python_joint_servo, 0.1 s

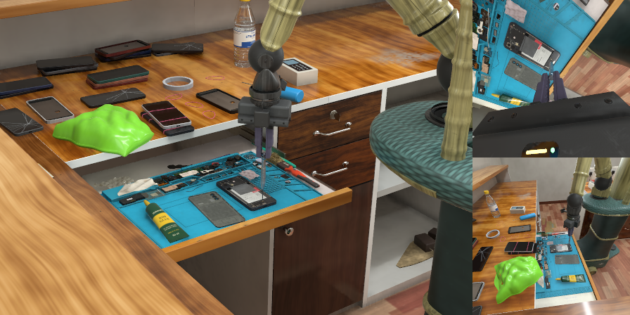R joints -41 39 4 122 -9 20 98, 354 286 134, 0 0 -100, -72 -69 0, 10. Torso joints 614. Camera -934 1242 869, 75 -51 -42, -56 -83 1
arm.servo_j([-0.713, 0.675, 0.076, 2.130, -0.149, 0.343, 1.718])
arm.gripper.move(0.010)
torso.move(0.614)

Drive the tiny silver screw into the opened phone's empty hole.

arm.servo_j([-0.772, 0.677, 0.001, 2.132, -0.007, 0.337, 1.911])
arm.gripper.move(0.005)
